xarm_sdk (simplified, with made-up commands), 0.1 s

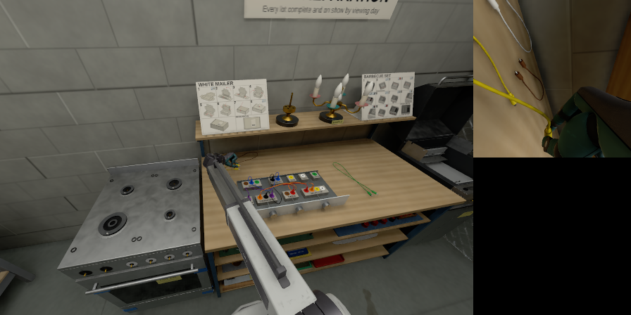R 859 -42 108, -13 -72 -69, 94 -31 15, 0, tips 13 41 122, 16 63 122, 6 33 73, -8 29 66, -17 31 58. Base. Camera 39 152 825, 77 -18 -61, -23 -97 0
arm.set_servo_cartesian([858.9, -42.3, 107.6, 167.8, 45.3, 62.9])
arm.set_gripper_position(0)
arm.move_thumb(13.2, 40.6, 121.9)
arm.move_index(16.2, 62.9, 122.4)
arm.move_middle(6.4, 33.0, 73.2)
arm.move_ring(-7.9, 29.3, 66.1)
arm.move_little(-16.6, 31.1, 57.8)
base.move(0.0, 0.0, 0.0)

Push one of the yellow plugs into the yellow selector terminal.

arm.set_servo_cartesian([819.2, -42.3, 156.7, 166.7, 34.2, 56.7])
arm.move_thumb(15.2, 51.6, 117.9)
arm.move_index(17.2, 54.9, 120.4)
arm.move_middle(7.4, 33.0, 71.2)
arm.move_ring(-7.9, 29.3, 63.1)
arm.move_little(-15.6, 30.4, 59.2)
base.move(-0.1, 0.0, 0.0)
